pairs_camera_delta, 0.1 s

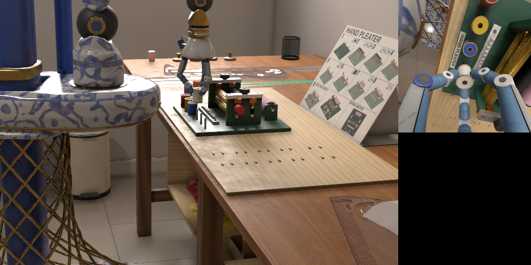R -3 -124 1889, -2 95 30, 100 0 7, 23, tips 0 -20 146, 17 9 146, -17 10 146. Base. Camera 1338, 2 -96 -29

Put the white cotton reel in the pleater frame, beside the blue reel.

position x=+0 y=+12 z=-2 rotation rx=-0.4 ry=+0.0 rz=-0.1 grip=-15 thumb thumb_x=+0 thumb_y=+10 thumb_z=-4 index index_x=-13 index_y=-6 index_z=-6 middle middle_x=+14 middle_y=-8 middle_z=-7
